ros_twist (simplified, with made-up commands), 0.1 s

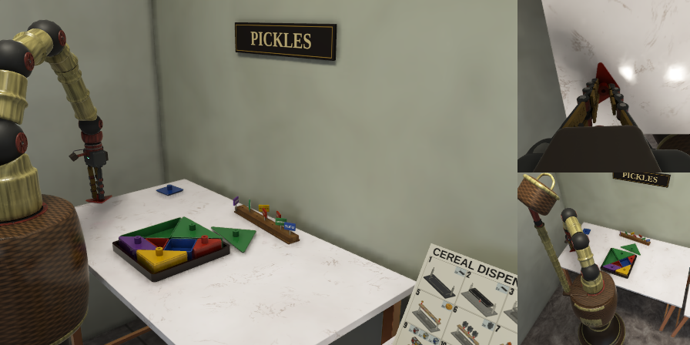R 554 310 80, 1 1 -100, -25 -97 -1, 20. Base. Camera -625 -1242 757, 79 53 -31, 56 -83 -1

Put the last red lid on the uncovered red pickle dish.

twist: {linear: {x: -0.064, y: -0.198, z: 0.089}, angular: {x: 0.04, y: -0.01, z: 0.67}}
gripper: {position: 0.000}
cmd_vel: {linear: {x: 0.000, y: 0.000}, angular: {z: 0.00}}
